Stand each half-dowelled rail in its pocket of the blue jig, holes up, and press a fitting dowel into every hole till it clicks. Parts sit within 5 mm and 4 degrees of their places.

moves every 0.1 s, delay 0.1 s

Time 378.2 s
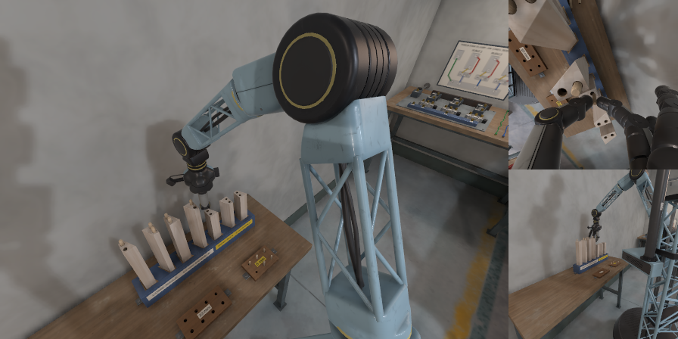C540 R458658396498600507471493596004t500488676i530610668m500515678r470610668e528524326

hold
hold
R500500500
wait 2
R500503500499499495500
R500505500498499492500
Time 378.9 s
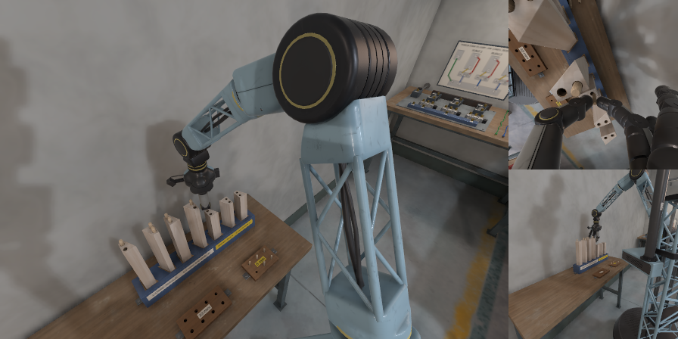C540 R459659396498600507471493595004t500488676i530610668m500515678r470610668e527524327

R498507500498500493500
R499506500499500496500
R502505499500500498500
R502505500
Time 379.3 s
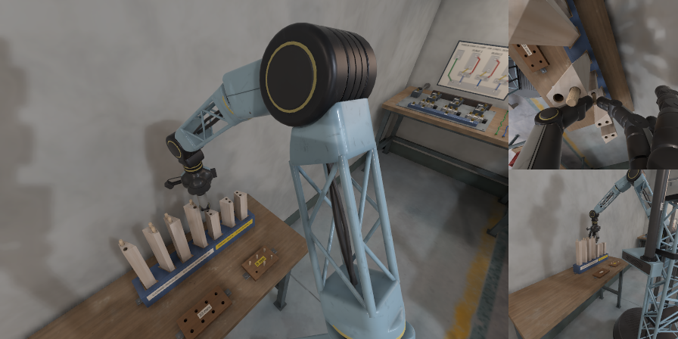C540 R458661396507600505470498595004t500488676i530610668m500515678r470610668e523527329

R502504500
Rt500503499m500497500
R500501500
hold
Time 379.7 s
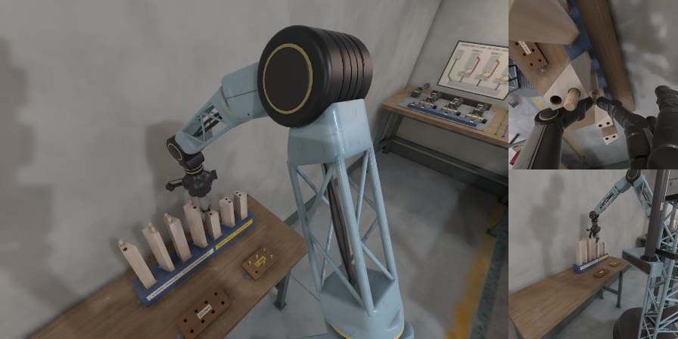C540 R459663396507600505470498595005t500488675i530610668m500516678r470610668e523527329

hold
Rm500495498
Rt500504498i500501499m500493497r500501499
R500502501t500510496i500499500m500484494r500500501
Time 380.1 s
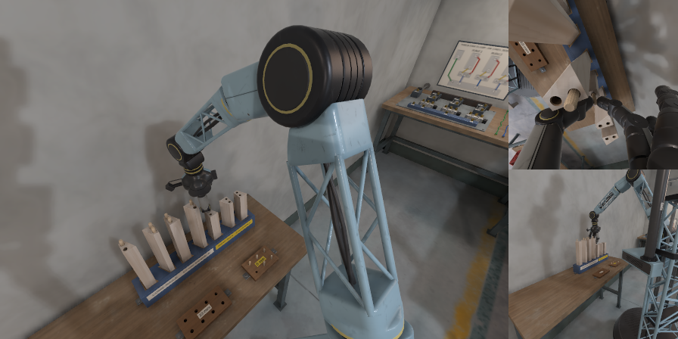C540 R459663396507600505470497595004t500488675i530610668m500516678r470610668e523527329

R499503501t500516492i500496502m500475488r500496502
R499504501t500518491i500493504m500472486r500492505
R500505501t500513494i500496503m500479491r500496503
R501503500t500504499i500501500m500493498r500503499
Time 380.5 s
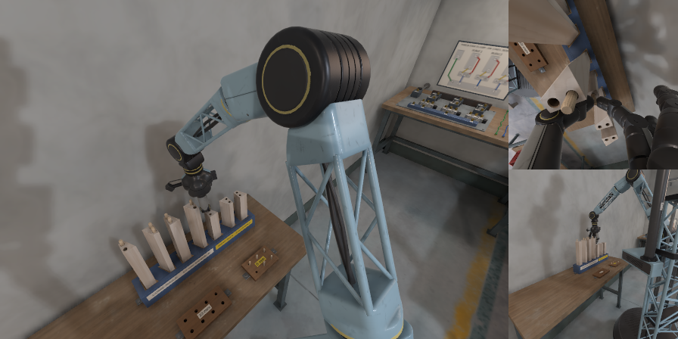C540 R459663397507600505470497595001t500490674i530606670m500514678r470605671e523527330

R501501500t500499500i500504497m500501500r500506496
R500500499t500498500r500504497
Rt500498500m500501500
Rt500498500
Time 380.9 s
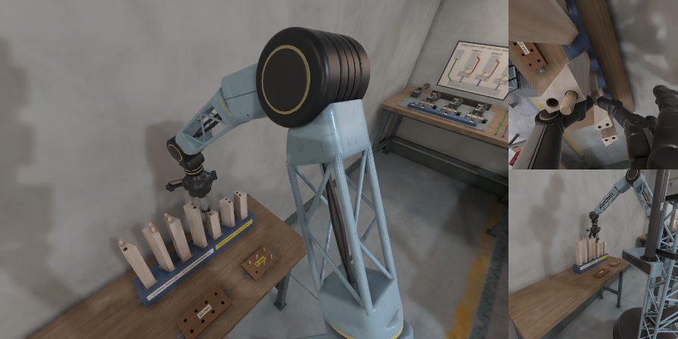C540 R459663397507600505470497595005t500488675i530608669m500517678r470610669e523527330

Rt500496500i500501500m500502499
Rt500496500m500503499
Rt500498501i500506496m500499500r500506496
Rt500503501i500515489m500496501r500514489
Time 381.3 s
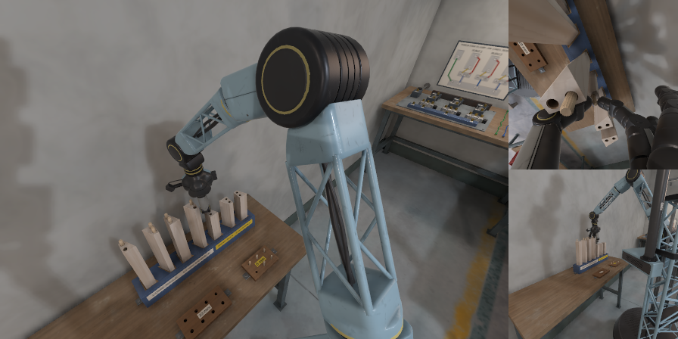C540 R459664397507600505470497595009t500485675i530610668m500518678r470611668e523527330

Rt500503501m500496501
R500500499t500504500m500495500
Rt500505500m500497500
Rt500502499i500499501m500495498r500499500
